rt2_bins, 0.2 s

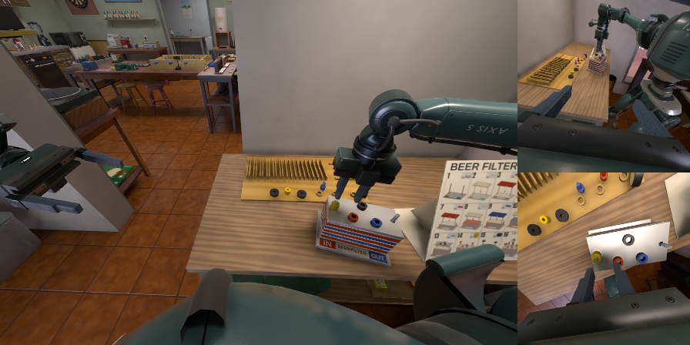R 337 -293 177, -1 0 -100, -45 -90 0, 34. L 416 246 259, -23 -93 -29, -97 25 -2, 110. Base. Camera 111 -18 503, 73 -16 -67, -21 -98 0

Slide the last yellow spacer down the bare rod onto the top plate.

0 128 128 128 128 128 128 176 128 128 128 128 128 128 0 129 133 123
